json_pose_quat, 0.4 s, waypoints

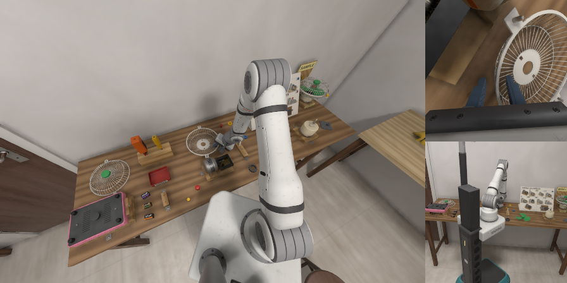R 460 287 26, 6 47 -88, 10 88 47, 35. Base. Head 17 56. Camera -8 171 795, 54 17 -82, 30 -96 0
{"arm": {"position": [0.460, 0.287, 0.026], "rotation": [0.015, 0.054, 0.969, 0.242], "gripper": 0.035}, "base": [0.000, 0.000, 0.000], "head": [0.300, 0.970]}

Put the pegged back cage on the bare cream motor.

{"arm": {"position": [0.461, 0.288, 0.026], "gripper": 0.000}}
